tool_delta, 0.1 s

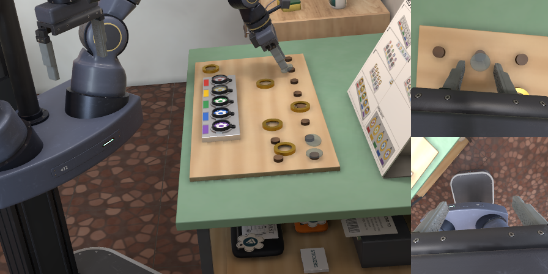R -281 450 1134, 0 100 0, -62 0 -78, 110. L 150 735 1726, 44 90 5, 0 5 -100, 48. Camera 1583, -5 49 87, 100 9 0

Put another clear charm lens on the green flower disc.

R500500500500500500500 L500500502500500500500
